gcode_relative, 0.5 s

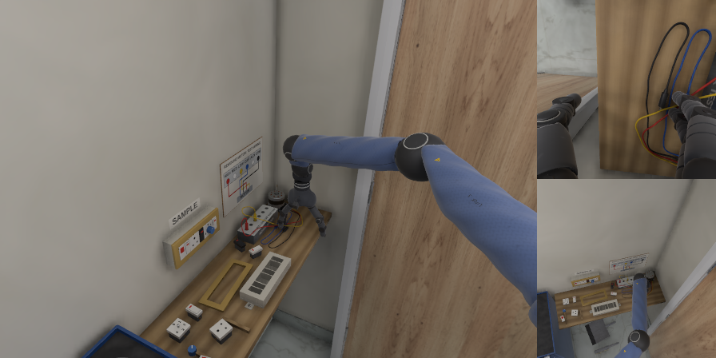R 1015 -213 890, -4 -4 -100, 71 70 -6, 150, tips 0 -87 177, 15 86 178, -15 85 178. Base. Camera 55 254 1663, 84 -28 -47, -32 -95 1

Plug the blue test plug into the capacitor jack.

G91 G1 X-29.4 Y-28.2 Z-13.8 A0.0 B0.0 C0.0 S150.7
